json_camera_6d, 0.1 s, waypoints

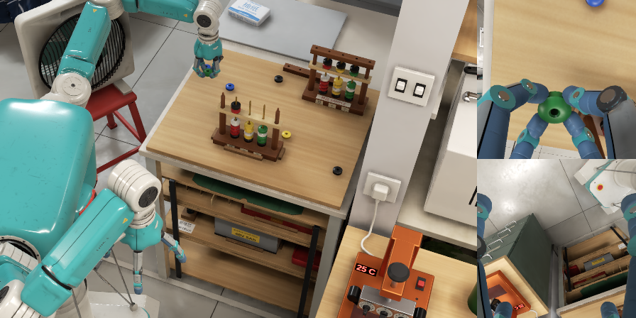R -180 183 1354, -2 65 76, 6 -76 65, 126, tips 0 -73 123, 72 0 123, 0 72 123, -72 0 123. L -90 -261 2112, -3 65 76, 79 -45 41, 22, tips 0 16 123, 18 0 123, 0 -19 123, -17 0 123. Base. Camera 2349, 3 -65 -76
{"right": {"position": [-0.180, 0.183, 1.354], "rotation": [-0.998, -0.061, 0.020, 0.059, -0.757, 0.651], "gripper": 0.126, "thumb": [0.000, -0.073, 0.123], "index": [0.072, 0.000, 0.123], "middle": [0.000, 0.072, 0.123], "ring": [-0.072, 0.000, 0.123]}, "left": {"position": [-0.090, -0.261, 2.112], "rotation": [-0.610, -0.614, 0.501, 0.792, -0.452, 0.412], "gripper": 0.022, "thumb": [0.000, 0.016, 0.123], "index": [0.018, 0.000, 0.123], "middle": [0.000, -0.019, 0.123], "ring": [-0.017, 0.000, 0.123]}, "base": [0.000, 0.000, 0.000]}

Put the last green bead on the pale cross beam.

{"right": {"position": [-0.180, 0.183, 1.354], "rotation": [-0.998, -0.062, 0.019, 0.059, -0.758, 0.650], "gripper": 0.126, "thumb": [0.000, -0.073, 0.123], "index": [0.072, 0.000, 0.123], "middle": [0.000, 0.072, 0.123], "ring": [-0.072, 0.000, 0.123]}, "left": {"position": [-0.090, -0.247, 2.036], "rotation": [-0.581, -0.630, 0.515, 0.813, -0.428, 0.394], "gripper": 0.008, "thumb": [0.000, 0.011, 0.121], "index": [0.010, 0.000, 0.119], "middle": [0.000, -0.010, 0.119], "ring": [-0.009, 0.000, 0.120]}, "base": [0.000, 0.000, 0.000]}
